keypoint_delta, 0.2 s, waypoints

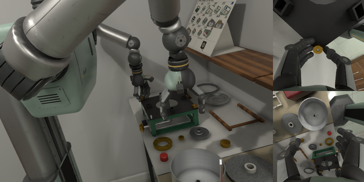R 91 355 625, 0 100 0, -100 0 8, 99, tips 0 -59 145, 23 58 147, 0 58 147, -23 58 147. L -58 526 1153, 1 100 0, -58 0 -81, 26, tips 0 22 145, 23 -19 146, 0 -22 147, -23 -20 147. Base. Camera 1448, -7 38 92, 99 17 0

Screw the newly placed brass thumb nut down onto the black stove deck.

R500500500504500500495500500t500500500i500500500m500500500r500500500 L500500499507500515493500486t500497500i500502500m500502499r500502500 B500500500
